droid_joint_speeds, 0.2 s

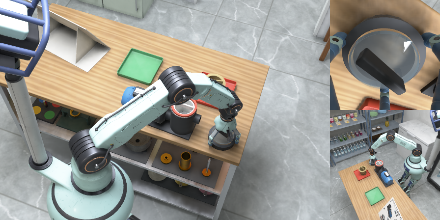R joints 33 53 83 3 41 -132, 481 -318 25, -1 0 -100, -12 99 0, 117, tips 0 -68 148, 57 33 147, -57 32 147. Torso joints 316. Base. Camera -503 -555 1625, 50 27 -82, 50 -86 2

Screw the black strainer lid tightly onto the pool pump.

[0.00, -0.02, 0.02, -0.01, 0.00, -0.02, 0.29, 0.000, 0.068, -0.014, -0.071, -0.040, -0.028, 0.072, -0.039, -0.028, 0.000, 0.000, 0.000, 0.00]
